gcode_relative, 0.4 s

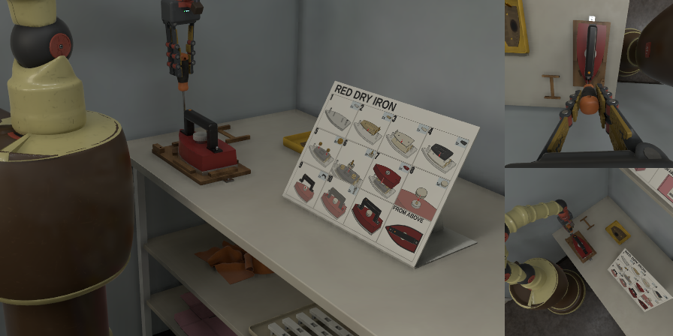R 465 83 246, 1 0 -100, -100 7 -1, 31. Base. Camera -667 -1412 701, 63 68 -37, 74 -68 1

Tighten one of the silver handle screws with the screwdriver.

G91 G1 X0.3 Y-1.8 Z-6.6 A-0.4 B0.0 C32.1 S21.5
